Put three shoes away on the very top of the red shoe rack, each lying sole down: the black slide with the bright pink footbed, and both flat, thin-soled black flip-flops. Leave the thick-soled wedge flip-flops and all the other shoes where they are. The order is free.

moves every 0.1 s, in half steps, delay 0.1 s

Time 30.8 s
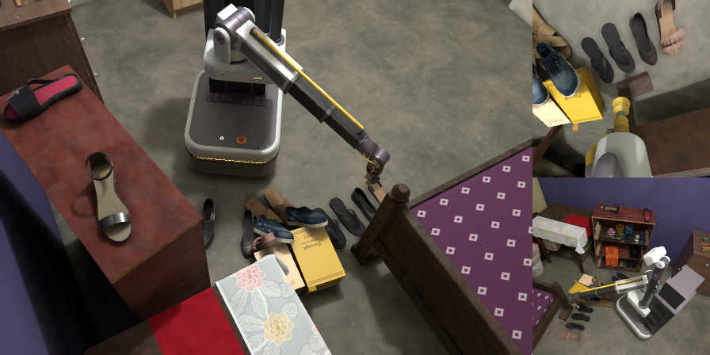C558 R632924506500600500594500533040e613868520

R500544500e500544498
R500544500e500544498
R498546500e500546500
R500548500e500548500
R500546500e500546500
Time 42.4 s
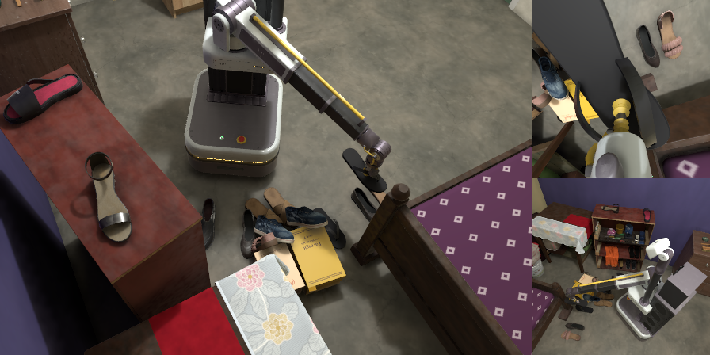C558 R624902505496600507595502531000e609849517

R428402493500510500500
R424408493500512500500
R418412492498514500500
R416416492498514500500
R412420492498514500500
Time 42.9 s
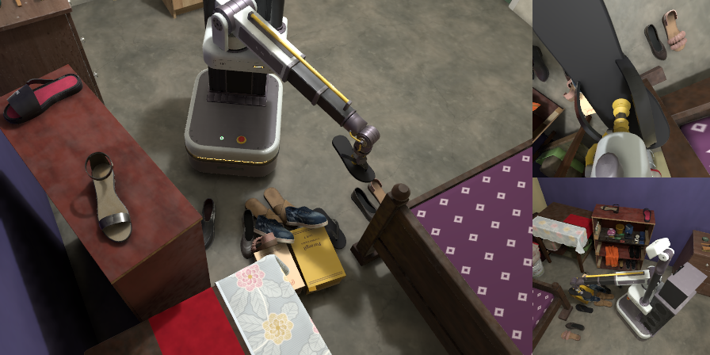C558 R605878503496600506598502521000e591828517

R408422491496516500500
R408426491496518500500
R404426491496520500500
R406428491496520500500
R404428493496522500500
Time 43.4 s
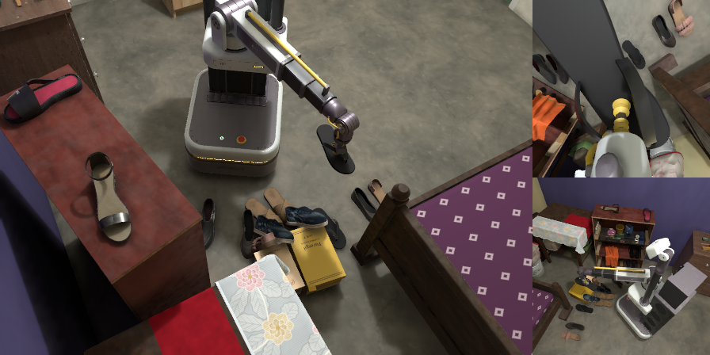C558 R582859501498600504600502506000e569811518

R406428491496522500500
R404426491494522497500
R406428491494522497500
R404428491494524497500
R404428491496524500500
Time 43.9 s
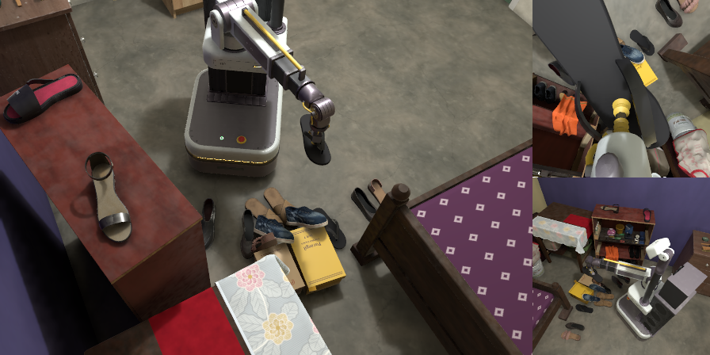C558 R558841499500600500599500487000e547795520

R404426491496524500500
R404426491494526499500
R404428491494526497500
R406430491494526497500
R406428491496526500500
